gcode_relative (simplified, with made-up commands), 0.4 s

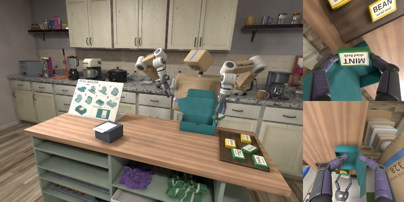R 334 -197 206, 0 34 -94, -100 0 0, 25, tips 0 -21 146, 0 21 146. L 393 146 121, -4 -6 -100, 89 -46 0, 73, tips 0 46 146, 0 -43 146. Base. Camera 1430 27 468, -92 -29 -27, -31 95 3

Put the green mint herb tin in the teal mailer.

T1 G91 G1 X0.2 Y-0.7 Z-0.2 A0.0 B0.0 C0.0 S25.8
T2 G91 G1 X-13.8 Y-69.6 Z-21.5 A-0.4 B-0.2 C-1.5 S57.8
